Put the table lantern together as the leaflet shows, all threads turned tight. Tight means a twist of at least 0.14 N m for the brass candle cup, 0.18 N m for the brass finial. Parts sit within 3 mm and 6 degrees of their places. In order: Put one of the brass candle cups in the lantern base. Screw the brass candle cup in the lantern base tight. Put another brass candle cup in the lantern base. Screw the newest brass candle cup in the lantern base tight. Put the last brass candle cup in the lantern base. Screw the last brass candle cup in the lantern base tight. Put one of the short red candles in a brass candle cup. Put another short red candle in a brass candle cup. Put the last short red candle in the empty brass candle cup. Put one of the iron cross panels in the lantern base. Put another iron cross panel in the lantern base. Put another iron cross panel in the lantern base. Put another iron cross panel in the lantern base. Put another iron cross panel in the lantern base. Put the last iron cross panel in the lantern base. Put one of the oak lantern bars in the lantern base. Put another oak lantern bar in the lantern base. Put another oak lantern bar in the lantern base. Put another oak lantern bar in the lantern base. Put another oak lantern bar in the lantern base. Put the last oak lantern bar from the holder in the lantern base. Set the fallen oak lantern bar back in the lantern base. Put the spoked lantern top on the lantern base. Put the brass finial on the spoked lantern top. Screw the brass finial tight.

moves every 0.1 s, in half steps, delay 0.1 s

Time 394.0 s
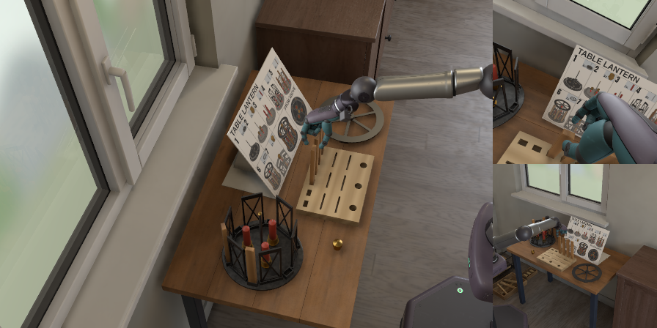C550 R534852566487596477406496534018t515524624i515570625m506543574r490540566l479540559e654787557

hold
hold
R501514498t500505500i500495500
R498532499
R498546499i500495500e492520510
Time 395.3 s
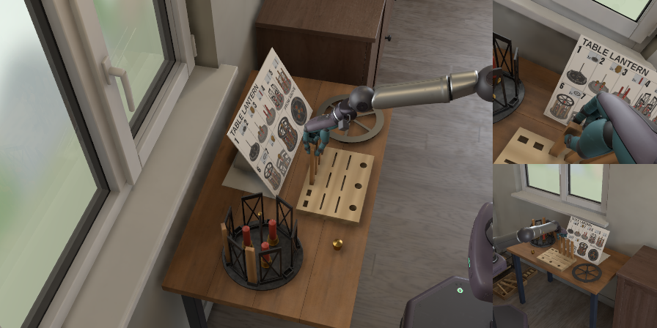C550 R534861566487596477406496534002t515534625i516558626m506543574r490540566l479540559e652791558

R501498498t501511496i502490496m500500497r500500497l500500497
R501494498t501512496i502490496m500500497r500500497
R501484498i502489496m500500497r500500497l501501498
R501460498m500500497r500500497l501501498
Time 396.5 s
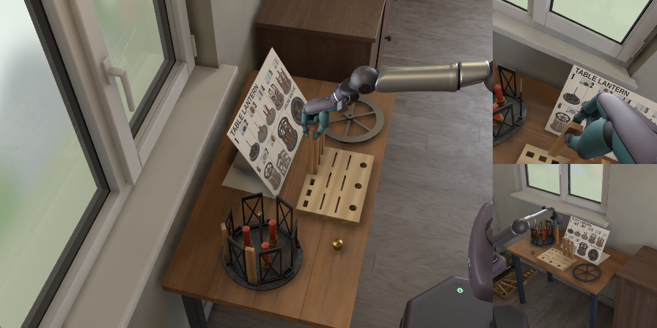C550 R531832556486596478408496540000t515535624i517557625m507544565r490541557l478541552e652774548

R468396366500522500500e470414399
R467416368500522500500e465428401
R467440368500522500500t502511497r500501499e463442405
R467466368500522500500e457456411
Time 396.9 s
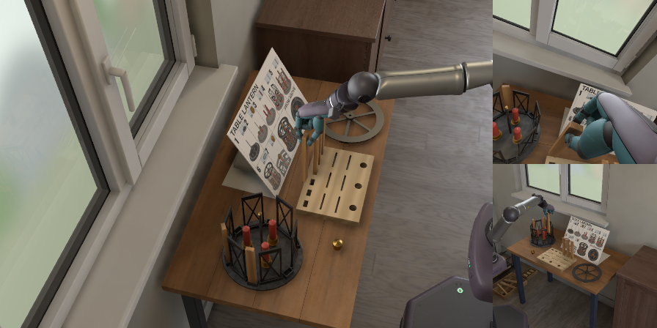C550 R525814533483597480414496552001t515535624i517557625m507545563r490542556l478542551e647759530

R467484368500522500500e453466420
R466492369500522500500e449478427
R466496369500522500500e441486435
R465498371500522500500e437496442
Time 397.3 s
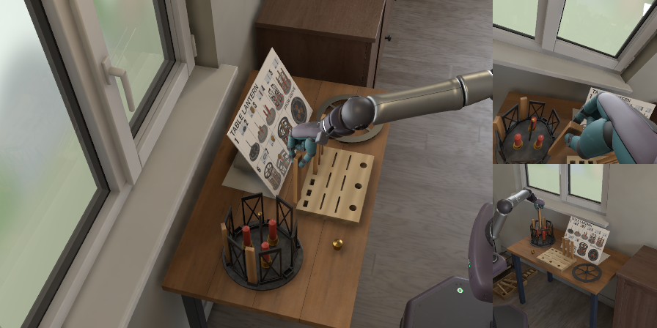C550 R518810510481597482422496563001t516535624i517557625m507545563r490542556l478542551e639752516

R468500377502522501500e434504449
R474506400501518503500
R483516425499514502500
R492542460
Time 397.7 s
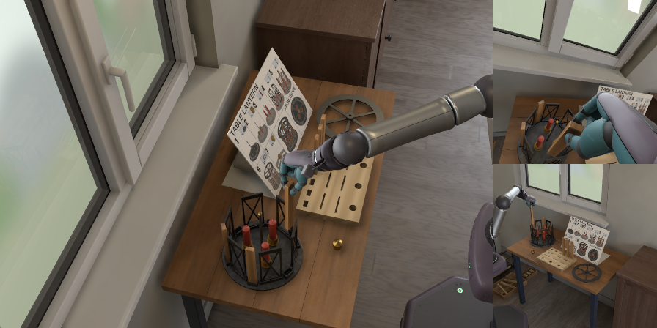C550 R512810489479597486431495572001t516535624i517557625m507545563r490542556l478542551e628752506

R498572482
R501598496e472516506
R502608501500500500500e469520509
R504612501e465522508
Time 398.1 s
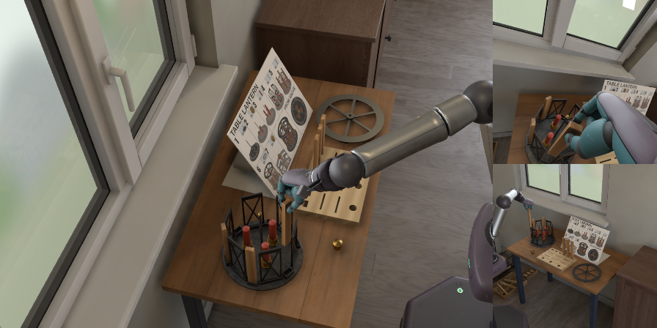C550 R511821483478596486433496574001t516535624i517557625m507545563r490542556l478542551e623754504

R504612501e462524505
R504610501e458526503
R502604501e458528503
R502580501
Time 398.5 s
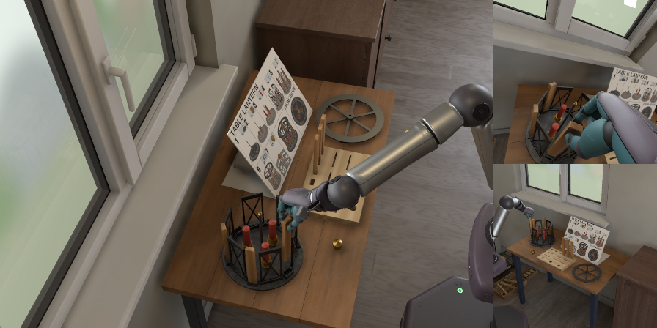C550 R511841483478597486433495574001t516535624i517557625m507545563r490542556l478542551e617758506

R502550501
R504522501
hold
hold
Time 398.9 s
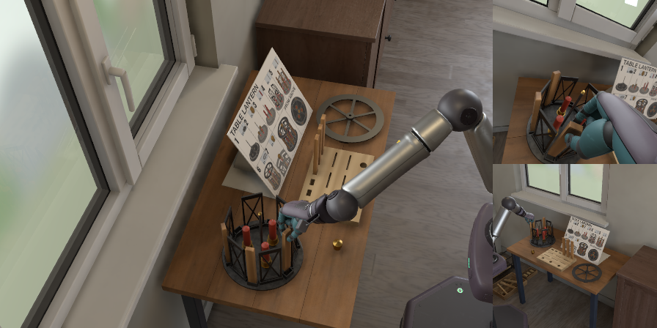C550 R511852483478596486433495574001t516535624i517557625m507545563r490542556l478542551e612761506

hold
hold
hold
R501498503
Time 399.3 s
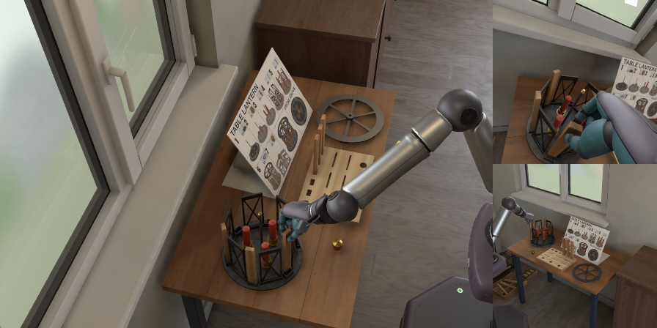C550 R511853483478596486433495574001t516535624i517557625m507545563r490542556l478542551e612761506

R502498505
hold
hold
hold
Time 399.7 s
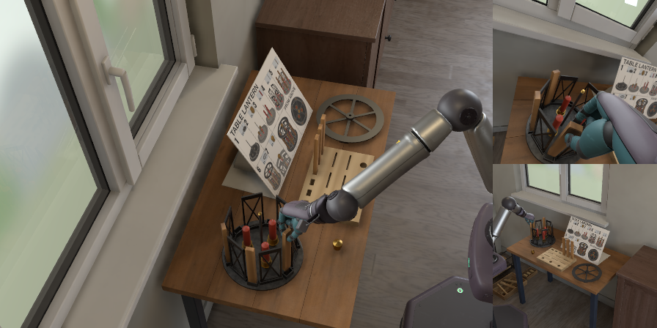C550 R511853484478597486433495574001t516535624i517557625m507545563r490542556l478542551e612761506

hold
R503502499
R503508497500502500500
R503512497
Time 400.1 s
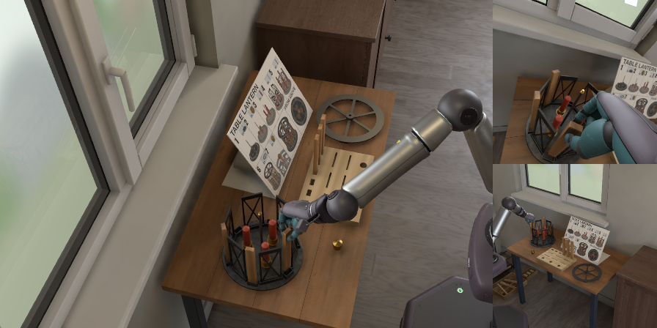C550 R511853484478596486433495574001t516535624i517557625m507545563r490542556l478542551e612761506

R503512497
R503512497500502500500
R504510495
R503508497
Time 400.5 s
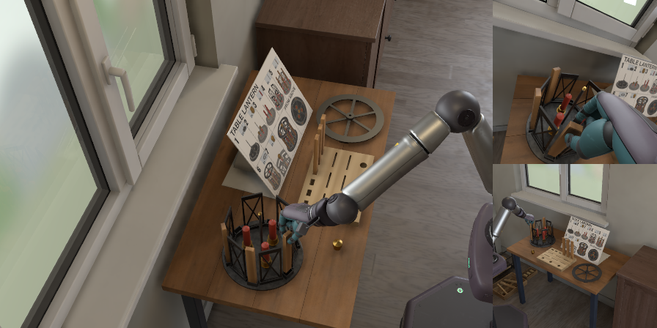C550 R511855483478597486434496575001t516535624i517557625m507545563r490542556l478542551e611761505

hold
hold
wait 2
R504498501500502500500
hold
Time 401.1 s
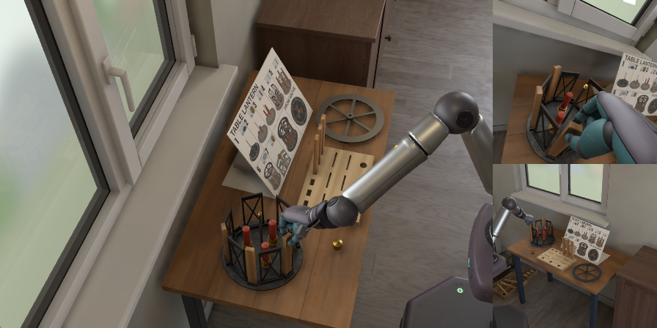C550 R511856483478597486435496575001t516535624i517557625m507545563r490542556l478542551e610762505

hold
R501498503500502500500
R501500503t503511497i501490497
R502504501
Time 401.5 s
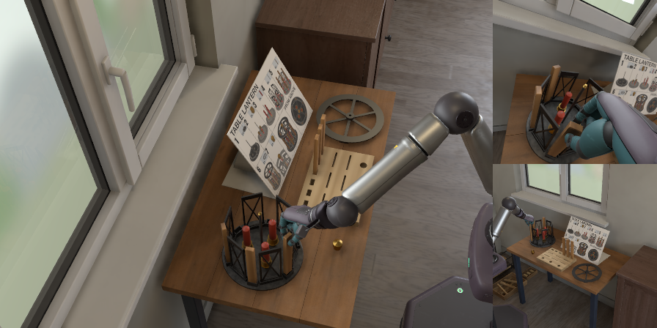C550 R511856483478597487436496576001t516535624i517557625m507545563r490542556l478542551e610762505

R502510501
hold
R504506501
Rt500510497i502489496
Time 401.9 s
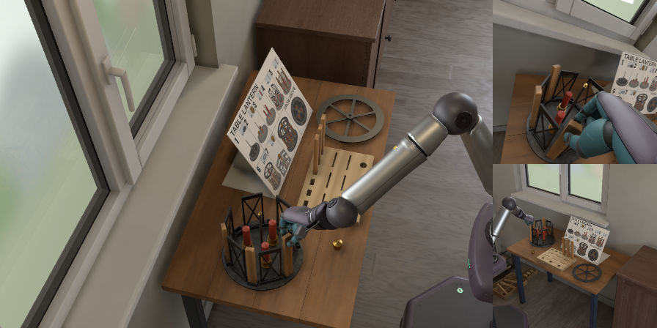C550 R511857483478597487436496577000t518536624i516558626m507545563r490542556l478542551e609762505

hold
hold
R504496501
R504488501
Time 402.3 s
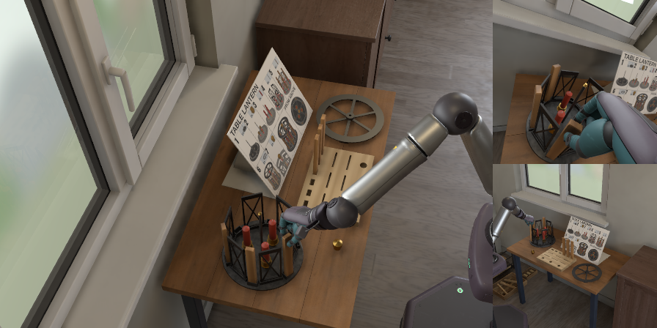C550 R511857483478597487436496576000t518536624i517558626m507545563r490542556l478542551e609762505

R502488501t499510497
R502490501
hold
hold
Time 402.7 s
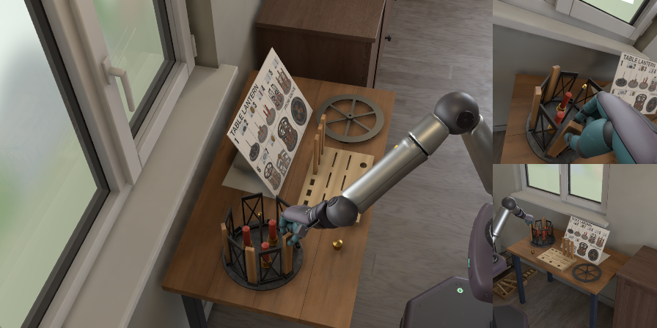C550 R511856483478597487436496576001t517535624i517557626m507545563r490542556l478542551e610762504

hold
R501498503499498502500
R501500503499496502500
hold
R501500503500494500500
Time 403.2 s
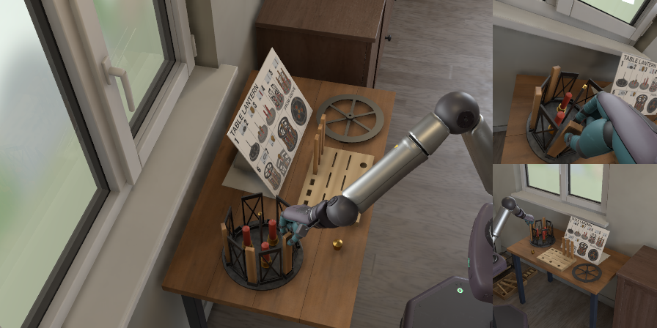C550 R511856483477596486435496576001t517535624i517557626m507545563r490542556l478542551e610762505

R501500503500494500500
R501502503500494500500
R501506503
R501510503
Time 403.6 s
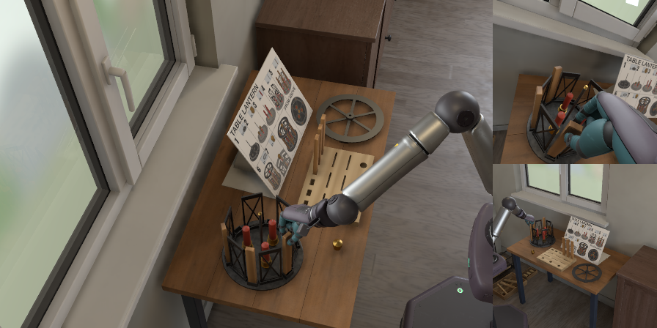C550 R511856483478596486433496574001t517535624i517557626m507545563r490542556l478542551e611762505

hold
hold
hold
hold
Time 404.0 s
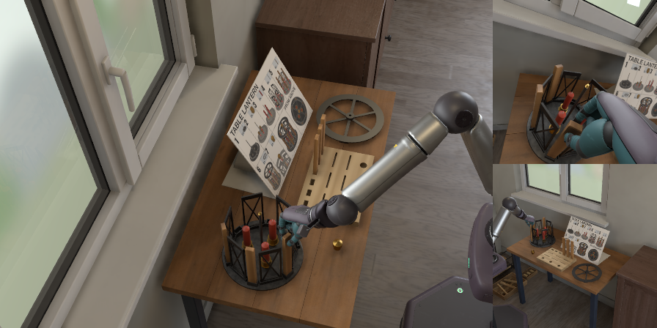C550 R511858484478597486432496573001t517535624i517557626m507545563r490542556l478542551e610762506

hold
R504510500
R505518498e489510507
R506522496
R503516497
hold
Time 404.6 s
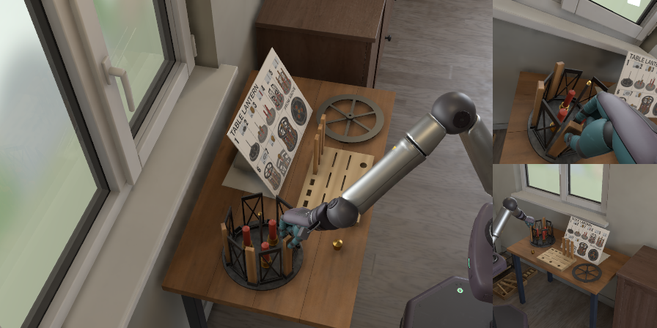C550 R511861483478597486432496573001t517535624i517557626m507545563r490542556l478542551e609763506

hold
Rt499510496
hold
hold
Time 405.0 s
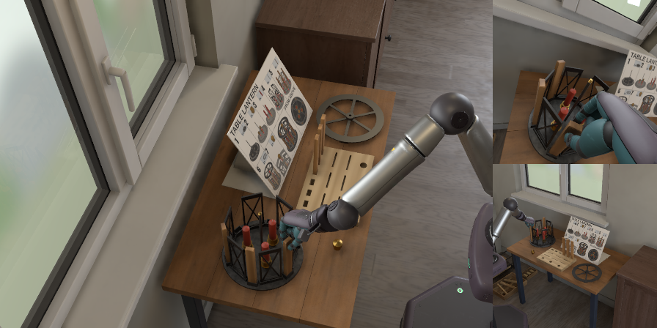C550 R511862483478596486432495573001t516535624i517557626m507545563r490542556l478542551e608764506

Rt500508498i501492497
Rt500503499i500497499
Rt500499500i500501500
Rt500497500i500503500
Rt500495500i500505500
Rt500489500i499512500m500501504r500500503l501498502
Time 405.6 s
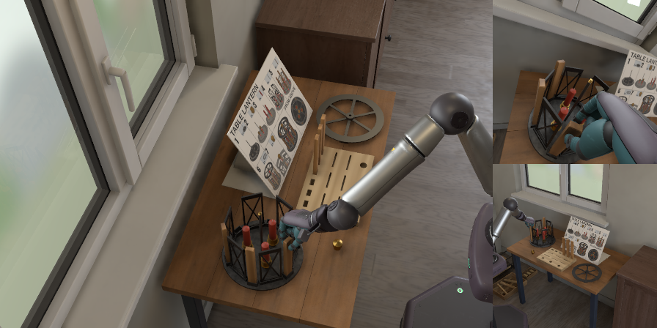C550 R511862483478597486432496573004t516533624i517559626m507545563r490542556l478542551e608764506

Rt500492500i499510500m500499504r500499504l500499503
Ri499506500m500498508r500498507l500498506
Rm500499507r500500504
Rm500500506r500500504l500500503
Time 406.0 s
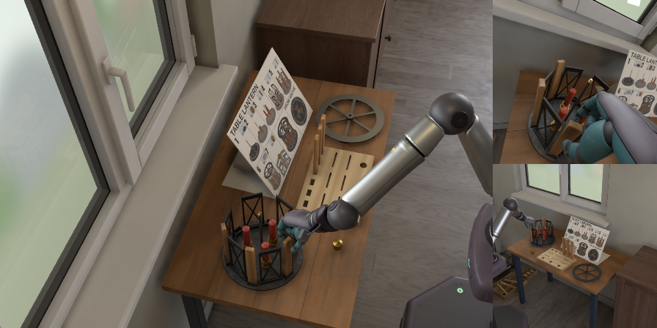C550 R511862483478597486432496573018t516524624i516570625m507543568r490541560l478540555e608764506

Rt499500500m500500502l501500502
R502490501m500500502
R502478501r500500502
R502454501r500499501l500500501
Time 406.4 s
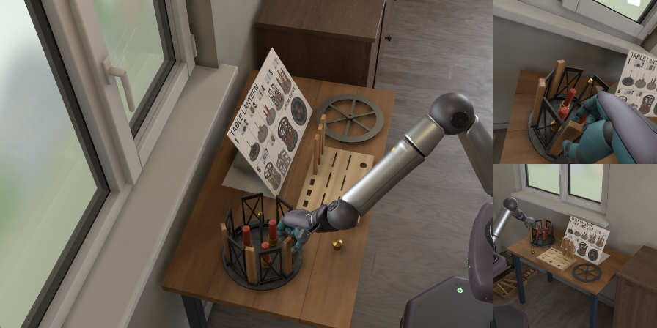C550 R511861483478597486432496573018t515524624i515570626m507543573r490541564l479539558e608764506

R503438503500498500500r500499501
R508442514
R512460530500494500500
R521480568500490500500
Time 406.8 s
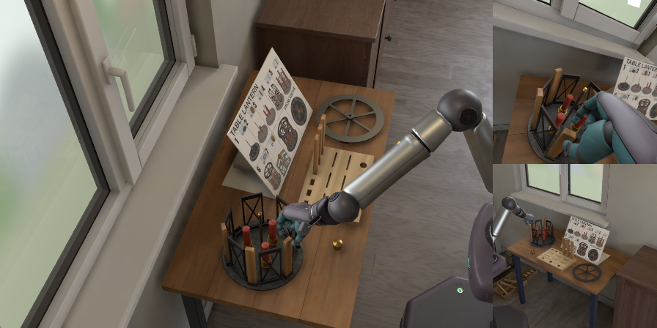C550 R511853483478597485432495573018t515524624i515570626m507543574r490540566l479539559e613760506

R529490603500486500500e556486549
R538496632500482500500e566490562
R542498642499480502500e570496569
R543498647499478502500e570506574
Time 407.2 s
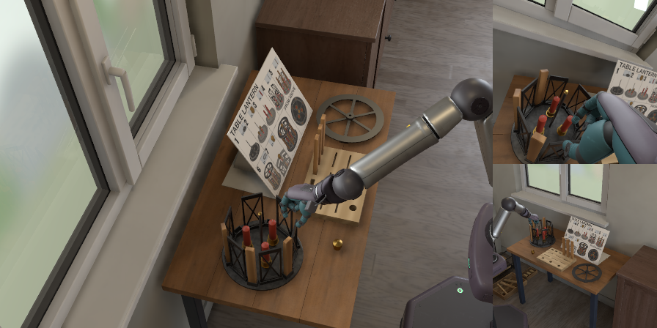C550 R516850498480597484426496567018t515524624i515570626m507543574r490540566l479539559e622758513

R545498647500478500500e570518586
R542498649500478500500e573536600
R542498649500478500500e576556615
R542500649499478502500e582578621
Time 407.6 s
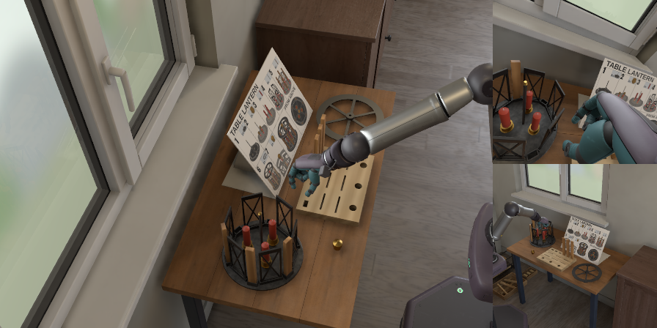C550 R523850524482597481418496557018t515524624i515570626m507543574r490540566l479539559e634760527

R544498649500478500500e583594619
R545498647500478500500e580608610
R543498645500478500500e571612595
R541500640500480500500e556612579
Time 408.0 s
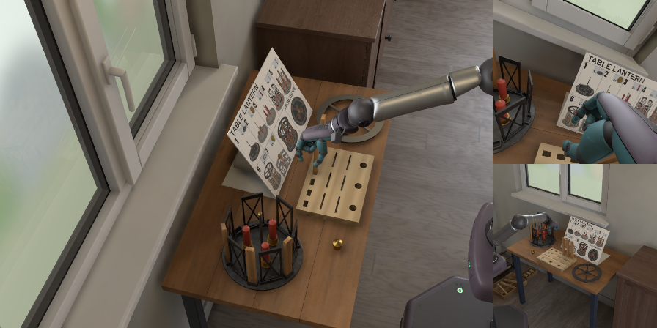C550 R530850550484596479411496546018t515524624i515570626m507543574r490540566l479539559e648775548

R539502628502480501500
R530508597502486501500
R520514561502490501500
R509510527
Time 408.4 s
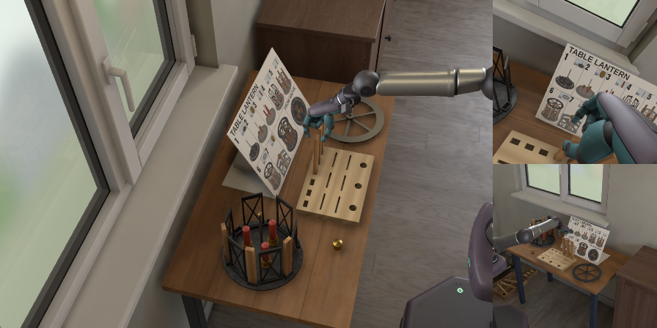C550 R537851573487596477407496536018t515524624i515570626m507543574r490540566l479539559e657793559

hold
hold
R501500498500500500500
hold
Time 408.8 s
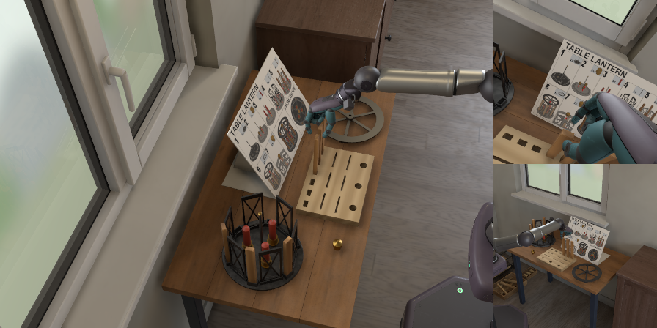C550 R538852577487596477406495534018t515524624i515570626m507543574r490540566l479539559e657795561

R501502498t500504500i499495500
R500514496
R498532495t500504500i500494500
R498546495t500503500i501494500
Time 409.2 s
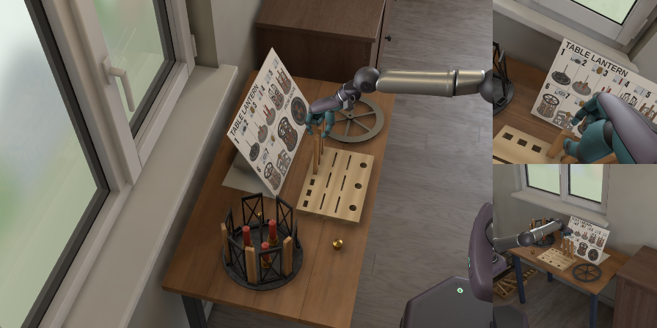C550 R538854577487596477406495534012t515527624i515566626m507543574r490540566l479539559e657796561

R500548496t500503500i501494500
R501532496t500503500i501494500
Rt500503500i500494500
Rt500503500i500494500
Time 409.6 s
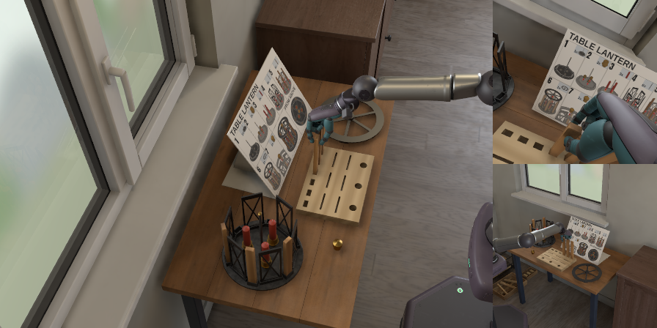C550 R537861576487596477406495534005t515531624i516559626m507543574r490540566l479539559e656798562

Rt500504500i501494499
Rt500501500i500497499
Rt500505498i501494497m500500499r500500499l500500499
Rt501510497i502490496m500500497r500500497l500500497
Rt501512496i502489496l501500497
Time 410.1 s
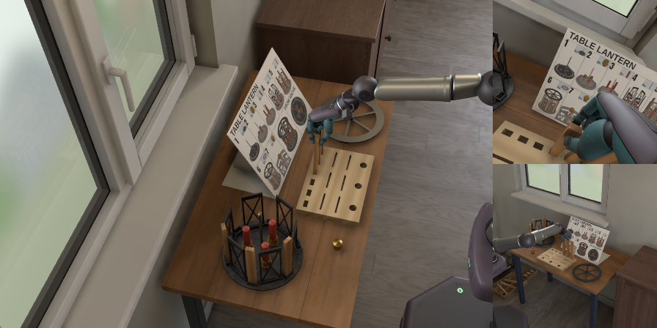C550 R537861576487596477406495534003t515532624i516555626m507543574r490540566l479539559e656799562

R501494498t501511497m500500497r500500497
R501484498m500500497r500500497l501501498e500500500
R501462498m500500497l500500498e501490496
R501438498m500500497r500500497l500500498e503480493
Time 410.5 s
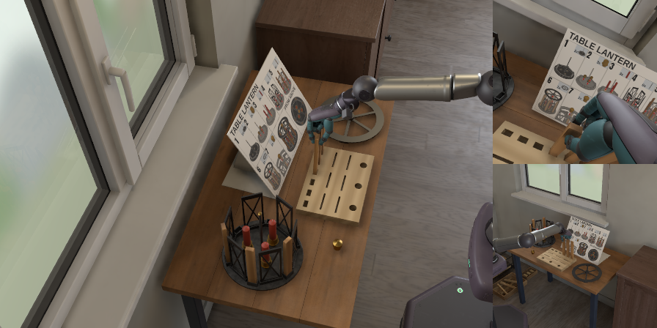C550 R537861576487596477406495534001t515533624i516555625m507543570r491540562l479540556e656798562

R500412496500502500500m500500497l500500498e501466487
R493396491t502511497m500500497r499501497l500501498e494456481
R474386473500508500500e476444472
R451384454500512500500m500500497l500501498
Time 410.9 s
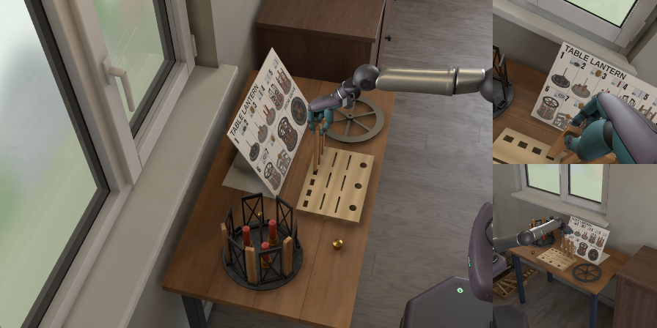C550 R537848576487596477406495535002t515533624i516555625m507543566r490540558l479540553e656793560

R427382432500516500500r500501499
R413382420500520500500
R403386412500522500500m500501499r500501499l500501499
R402394409500522500500e404444431
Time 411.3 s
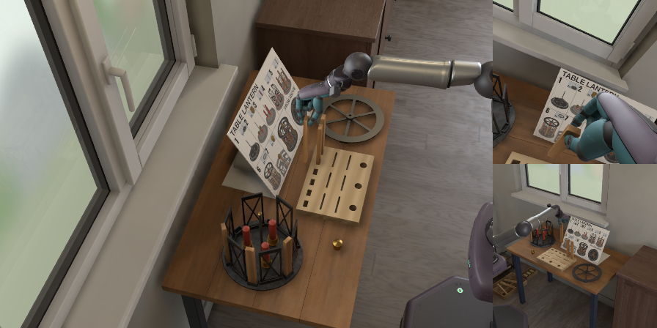C550 R526828567485596478410496543001t515533624i516555625m507544564r490541557l478541551e647781552

R400414409502522501500e401462433
R401436411502522501500e400476432
R399464410502524501500e398488431
R401480411500524500500e396500431
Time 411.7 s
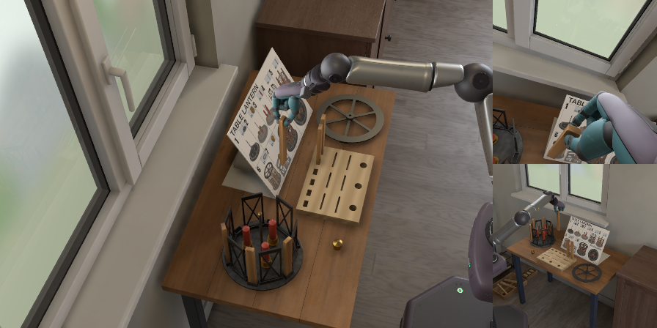C550 R508812551483597480416496554002t515533624i516555625m507545563r490542556l478542551e629773540

R402492409500522500500e395512428
R401498411502522501500e391524420
R403498412501522503500e390534413
R408500416501522503500e389544409
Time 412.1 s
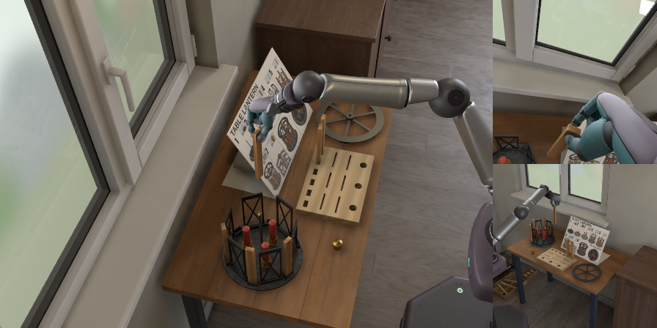C550 R490810536480597483424496565002t515533624i516555625m507545563r490542556l478542551e611774527

R426506431499518502500
R446518450500514500500
R471546474
R489574489
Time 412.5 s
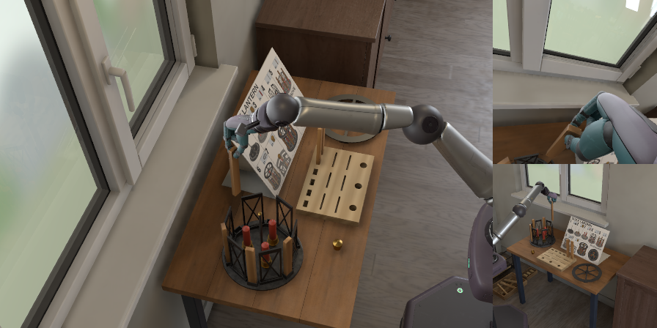C550 R475811523478596485432496574002t515533624i516555625m507545563r490542556l478542551e595781513

R500596500
R504608501
R504612501e502520529
R503612499e498524523
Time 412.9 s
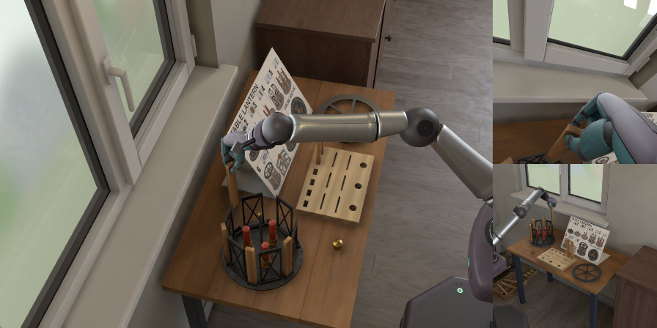C550 R473826522478597486434496575002t515533624i516555625m507545563r490542556l478542551e594784515

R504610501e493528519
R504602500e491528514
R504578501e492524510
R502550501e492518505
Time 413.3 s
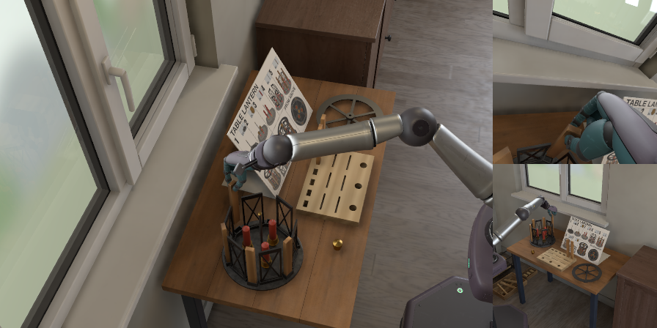C550 R474846521478596486433496575002t515533624i516555625m507545563r490542556l478542551e594788519

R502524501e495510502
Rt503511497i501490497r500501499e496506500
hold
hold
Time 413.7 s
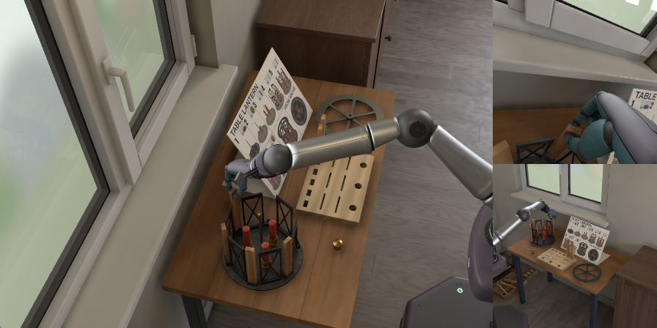C550 R473853522478596486433496575002t515533624i516555626m507545563r490542556l478542551e593789519

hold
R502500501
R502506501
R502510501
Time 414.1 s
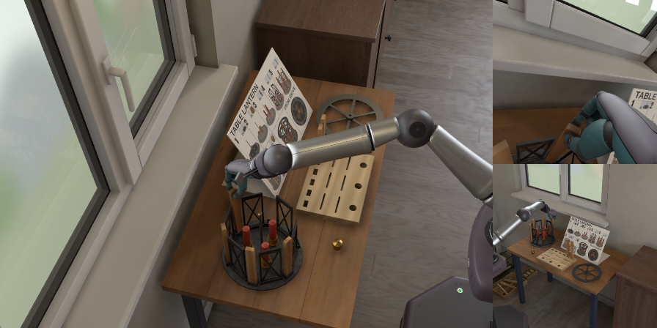C550 R474853522478596486433496575002t516533624i516555626m507545563r490543555l478542550e593790519

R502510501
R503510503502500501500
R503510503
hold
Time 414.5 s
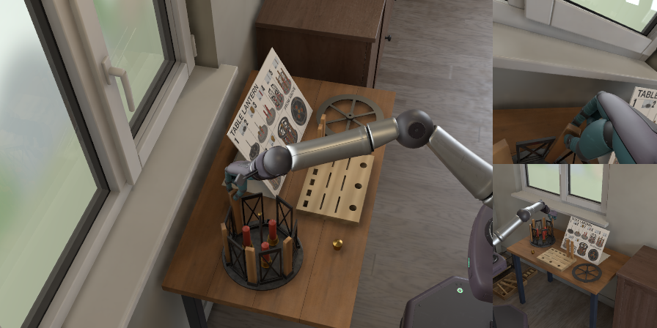C550 R473855522478596486433496575002t516533624i516555626m507545563r490543555l478542550e592790520

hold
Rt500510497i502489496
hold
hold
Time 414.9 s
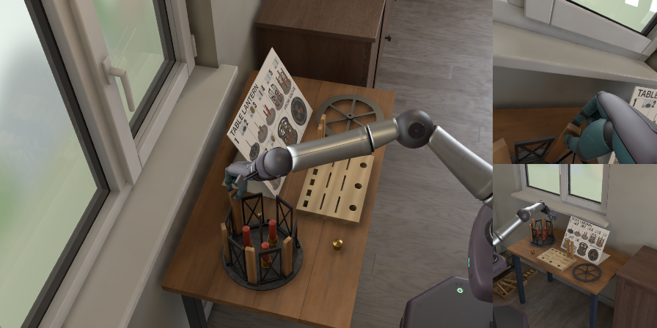C550 R473855522478596486433495574002t517533624i516555626m507545563r490543555l478542550e592790519

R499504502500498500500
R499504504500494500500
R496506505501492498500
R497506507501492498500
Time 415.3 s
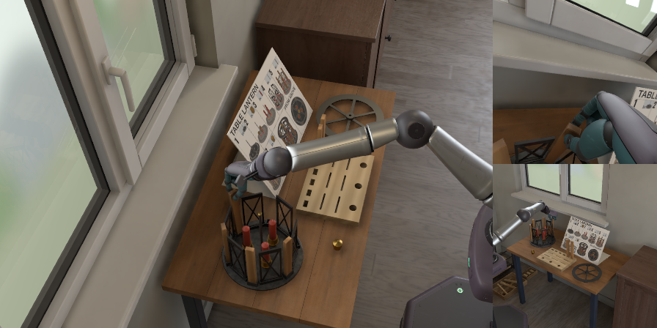C550 R473855522478596486433495574002t516533624i516555626m507545563r490543555l478542550e592791520

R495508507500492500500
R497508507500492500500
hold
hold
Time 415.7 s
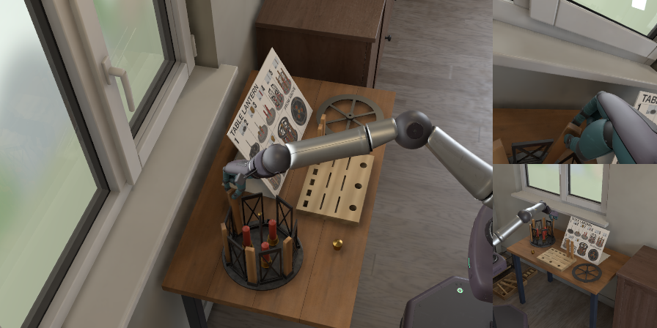C550 R472856523478597485429495570001t516533624i516555626m507545563r490543555l478542550e592792521

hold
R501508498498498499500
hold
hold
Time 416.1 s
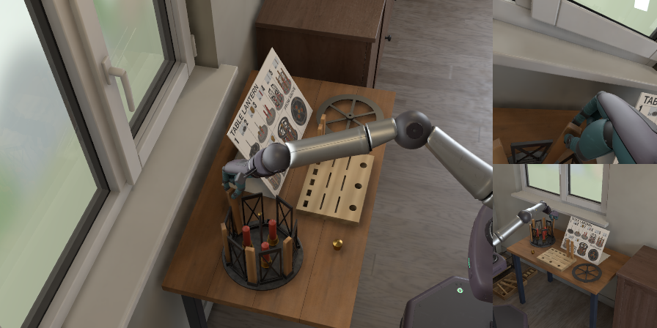C550 R472856524479597485428495569001t517534624i516555626m507545563r490543555l478542550e592793521

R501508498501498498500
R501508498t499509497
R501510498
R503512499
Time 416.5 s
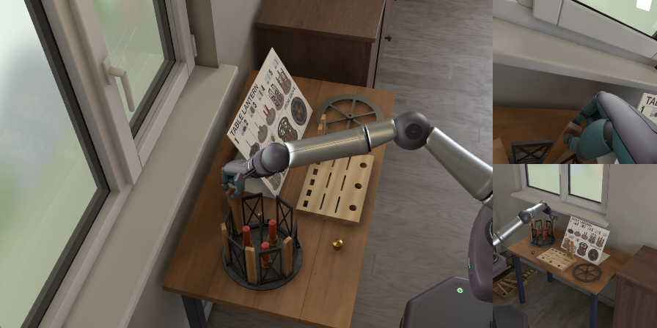C550 R471856524480597485427496568001t517534624i516555626m507545563r490543555l478542550e592794521

R503516499
R503516499
hold
hold
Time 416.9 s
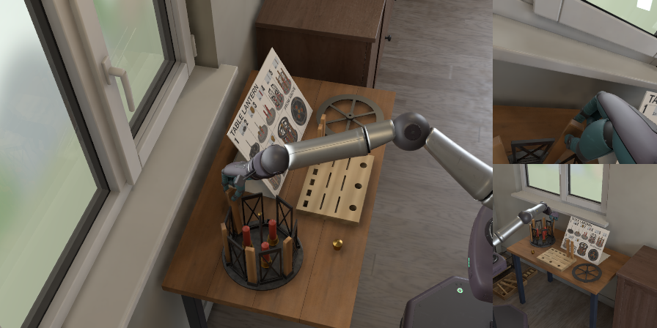C550 R471858524480597485427496568002t516533623i516555626m507545563r490543555l478542550e591795521

hold
hold
R508512495
R512520490
R515526489
